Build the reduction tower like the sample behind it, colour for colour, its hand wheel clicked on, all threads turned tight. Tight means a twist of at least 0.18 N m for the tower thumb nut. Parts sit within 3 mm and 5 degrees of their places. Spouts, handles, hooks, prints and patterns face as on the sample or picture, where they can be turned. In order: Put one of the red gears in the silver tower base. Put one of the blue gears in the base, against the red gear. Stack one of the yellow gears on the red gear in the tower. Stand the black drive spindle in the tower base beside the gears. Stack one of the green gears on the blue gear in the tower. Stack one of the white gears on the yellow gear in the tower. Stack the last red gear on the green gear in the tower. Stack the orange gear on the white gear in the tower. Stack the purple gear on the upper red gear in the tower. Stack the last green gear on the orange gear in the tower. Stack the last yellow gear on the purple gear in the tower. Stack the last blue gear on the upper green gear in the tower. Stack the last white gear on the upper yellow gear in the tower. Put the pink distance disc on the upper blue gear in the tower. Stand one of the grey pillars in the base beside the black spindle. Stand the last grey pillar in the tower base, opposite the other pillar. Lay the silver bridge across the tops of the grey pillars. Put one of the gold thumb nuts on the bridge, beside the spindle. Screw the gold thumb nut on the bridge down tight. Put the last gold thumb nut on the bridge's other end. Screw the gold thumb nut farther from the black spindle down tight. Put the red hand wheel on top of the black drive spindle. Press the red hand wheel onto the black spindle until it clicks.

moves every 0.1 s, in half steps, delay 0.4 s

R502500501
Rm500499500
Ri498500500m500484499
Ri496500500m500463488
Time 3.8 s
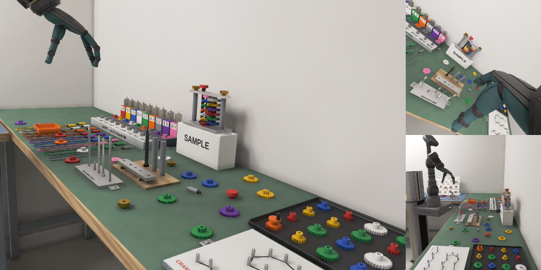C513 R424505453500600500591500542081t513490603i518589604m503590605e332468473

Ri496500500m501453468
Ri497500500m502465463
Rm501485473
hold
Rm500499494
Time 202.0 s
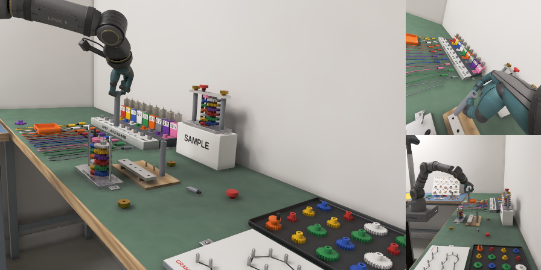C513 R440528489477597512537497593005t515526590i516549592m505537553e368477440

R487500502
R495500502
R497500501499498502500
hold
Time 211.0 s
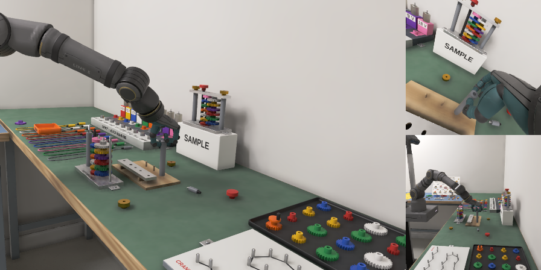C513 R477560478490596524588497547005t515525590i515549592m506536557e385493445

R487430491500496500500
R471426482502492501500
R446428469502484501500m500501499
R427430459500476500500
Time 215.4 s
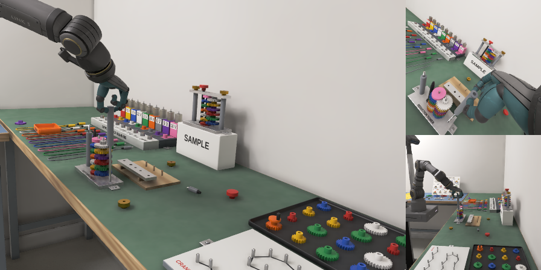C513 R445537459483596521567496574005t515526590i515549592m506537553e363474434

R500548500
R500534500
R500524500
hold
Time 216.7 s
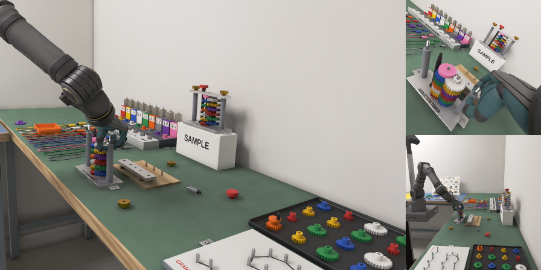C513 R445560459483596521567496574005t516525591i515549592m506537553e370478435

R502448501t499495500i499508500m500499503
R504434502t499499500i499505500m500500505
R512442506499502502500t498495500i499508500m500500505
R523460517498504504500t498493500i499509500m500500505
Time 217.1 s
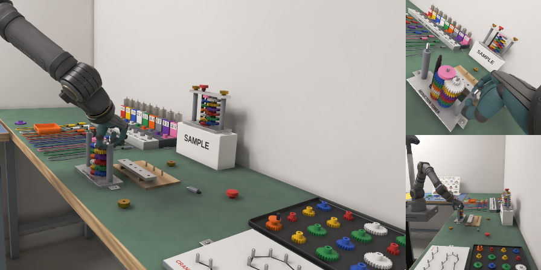C513 R445558459483596521567496574009t516523590i515551591m506537553e370478435

R545482535497508505500m500500504
R564500554496510507500m500500503
R564530567495512509500m500500502
R552560568495514509500
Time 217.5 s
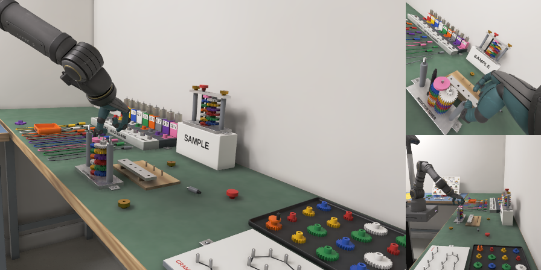C513 R447547459482596521568497574018t514518591i514560592m506537558e367476435

R529586556496514507500
R510598537498514508500
R501592521498512508500
R498576508497510505500
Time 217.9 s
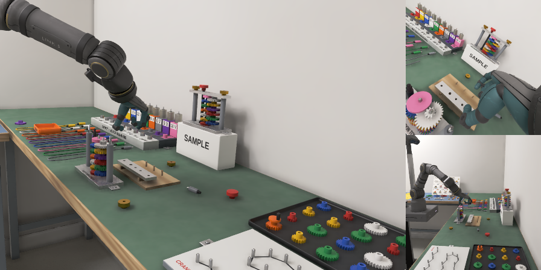C513 R457549469479596519572502569026t513513591i514566592m506537562e374481439

R499552502498508504500
R500532500
R500516500
R500508500
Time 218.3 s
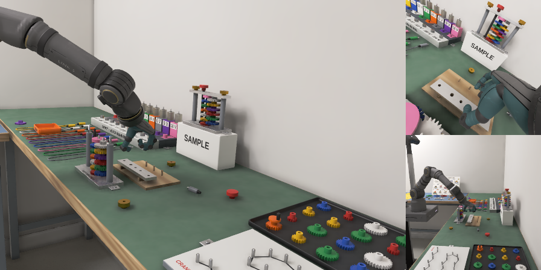C513 R459565475475595519577507563026t513513591i514566592m506537562e380487443

hold
hold
hold
hold
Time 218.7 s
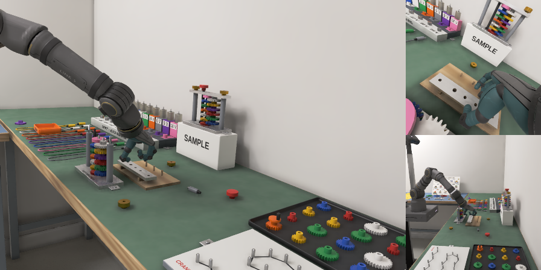C513 R459571475475595520579508561026t513513591i514566592m506537562e382489443

hold
R499502502
R500506504
R499510506499502502500
R499510506
R499512506
R499512506
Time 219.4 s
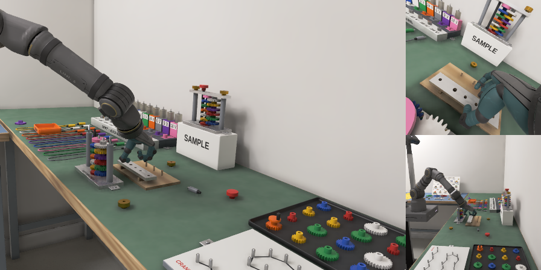C513 R459572475475595520579508561026t513513591i514566592m506537562e382489443

R500512504
R498512504
R499512502
R499512502
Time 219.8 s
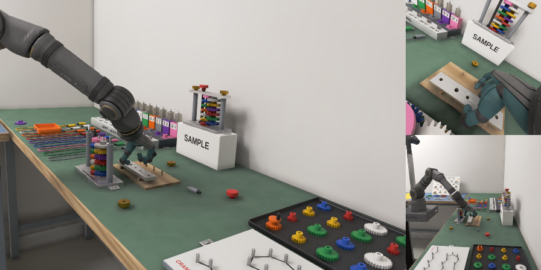C513 R458574477474595519579509560026t513513591i514566592m506537562e383490444

R501512503
R501514503
R500512500t500504500i500496500
R500508500t501509500i501490500
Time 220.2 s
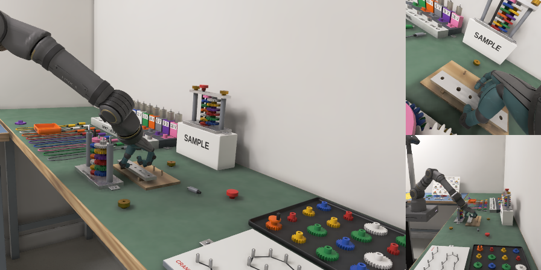C513 R458576477474595519579509560026t513513591i514566592m506537562e384491444

R500504500t501505500i500498499
R500502500t500504499i500497498m500500499
Rt500506498i501495497m500500497
Rt500509497i501492497
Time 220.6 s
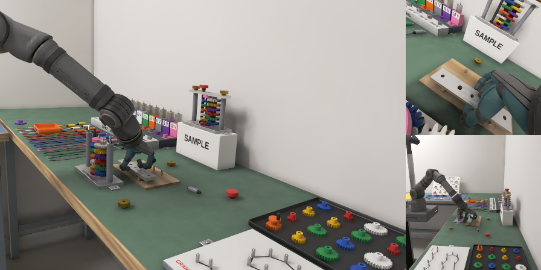C513 R458578478474595519579509560023t513515591i514564592m506537562e384492444

Rm500500497
Rt501511497i501491497m500500497
hold
Ri501490497m500500497
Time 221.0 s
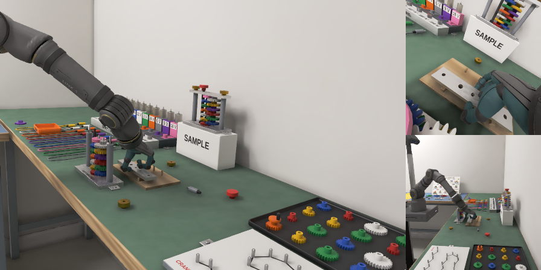C513 R458579478474595519579509560017t514519590i514559590m505537560e385492444

hold
hold
R500490500m500500498
R500478500
R500454500
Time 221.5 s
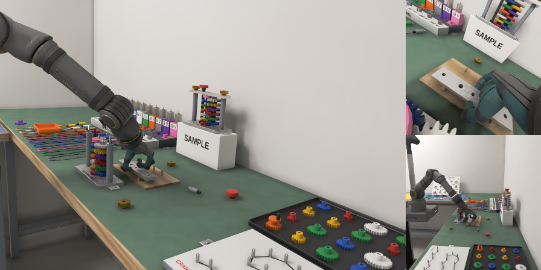C513 R458579478474595519579509560016t514520590i514559590m506537556e385492444

R500432500
R500406500e468470506
R496394500
R489400499
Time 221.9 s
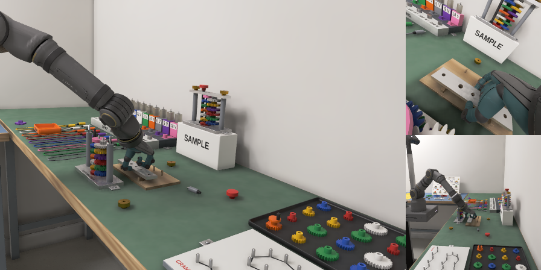C513 R458577478474595519579509560016t514520590i514559591m506537554e384491444

R480416494
R463430492
R445440489
R424456485
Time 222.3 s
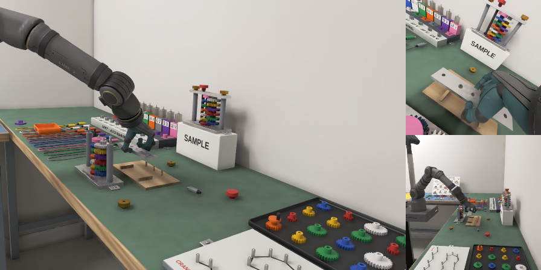C513 R458563478474595519579509560016t514520590i514559591m506537554e379486445

R413474481
R420494485
R437510487
R459514492
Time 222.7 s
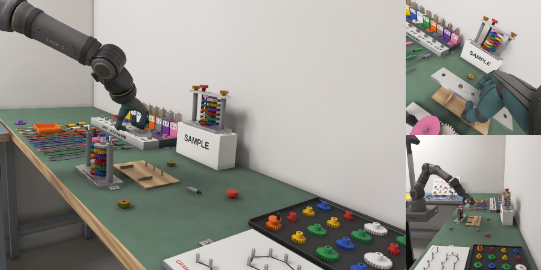C513 R452549476475595520579509560016t514520590i514559591m506537554e370479443

R476512494
R488506498
hold
hold
